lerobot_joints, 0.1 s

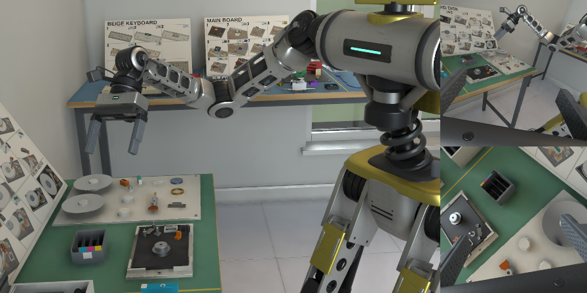R joints 29 44 -5 98 -113 86 -12, 523 -311 959, 48 41 -78, 50 -86 -14, 110. L joints -27 39 54 121 -41 92 -62, 255 302 1073, 26 -96 -10, -96 -26 -3, 110. Torso joints 407. Base. Camera 845 663 1327, -49 -80 -35, -85 53 -3
{"right_j1.pos": 29.2, "right_j2.pos": 44.2, "right_j3.pos": -5.0, "right_j4.pos": 98.1, "right_j5.pos": -112.6, "right_j6.pos": 86.2, "right_j7.pos": -12.2, "right_grip.pos": 100, "left_j1.pos": -27.3, "left_j2.pos": 38.7, "left_j3.pos": 53.7, "left_j4.pos": 120.8, "left_j5.pos": -40.9, "left_j6.pos": 92.3, "left_j7.pos": -61.6, "left_grip.pos": 100, "t1.pos": 407.4, "forward.pos": 0.0, "left.pos": 0.0, "turn_left.pos": 0.0}

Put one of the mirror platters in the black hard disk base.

{"right_j1.pos": 35.4, "right_j2.pos": 42.7, "right_j3.pos": -11.3, "right_j4.pos": 90.8, "right_j5.pos": -120.7, "right_j6.pos": 87.2, "right_j7.pos": -9.6, "right_grip.pos": 100, "left_j1.pos": -27.3, "left_j2.pos": 38.7, "left_j3.pos": 53.7, "left_j4.pos": 120.8, "left_j5.pos": -40.9, "left_j6.pos": 92.3, "left_j7.pos": -61.7, "left_grip.pos": 100, "t1.pos": 407.7, "forward.pos": -0.3, "left.pos": 0.0, "turn_left.pos": 0.0}
